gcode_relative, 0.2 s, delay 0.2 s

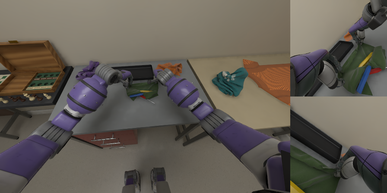R 631 -124 832, 21 0 -98, 98 0 21, 0, tips 14 39 125, 22 49 125, 4 50 125, -13 47 122. L 563 63 882, 7 -3 -100, -92 39 -8, 24, tips 15 -27 124, 23 -66 125, 7 -66 125, -10 -40 66. Base. Head -5 55. Camera 142 -6 1342, 57 -5 -82, -9 -100 0

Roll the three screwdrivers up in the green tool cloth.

T2 G91 G1 X-11.6 Y-4.1 Z-5.3 A-0.2 B0.6 C7.2 S23.6
